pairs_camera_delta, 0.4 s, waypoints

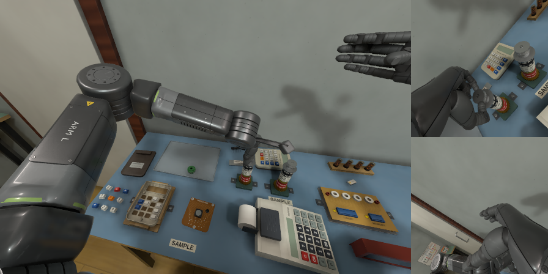R 264 -142 252, -98 -7 16, 17 -64 75, 96, tips 15 -12 123, 21 106 124, 4 106 125, -13 107 122, -28 104 102. L 154 76 548, 2 76 65, -50 57 -65, 14, tips 18 -27 106, 17 -66 107, 6 -45 63, -10 -42 56, -22 -41 51. Camera 568, -2 -76 -65

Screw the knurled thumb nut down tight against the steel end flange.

R: position x=+0 y=+0 z=+0 rotation rx=+0.1 ry=+0.1 rz=-0.1 | L: position x=+1 y=+0 z=+2 rotation rx=+0.5 ry=+29.2 rz=+24.9 grip=-14 thumb thumb_x=+0 thumb_y=-11 thumb_z=-4 index index_x=+2 index_y=+12 index_z=-5 middle middle_x=+0 middle_y=+0 middle_z=+0 ring ring_x=+0 ring_y=+0 ring_z=+0 little little_x=+1 little_y=+1 little_z=+1
